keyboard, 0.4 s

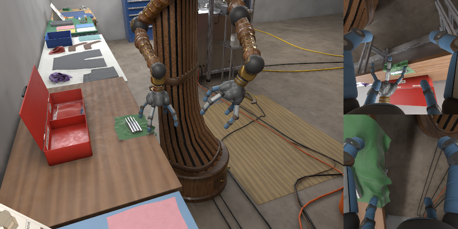R -101 737 1199, -6 100 -3, 93 5 -37, 195, tips 0 -107 179, 108 0 179, 0 108 179, -107 0 180. L 192 615 1058, -51 86 10, 45 37 -81, 160, tips 0 89 179, 90 0 179, 0 -90 179, -90 0 179. Base. Camera 1599, -2 51 86, 100 3 0

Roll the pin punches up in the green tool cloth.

R> d1 r7 k1 j1 x1 thumb 0 -1 0 ring -1 1 0 L> x1
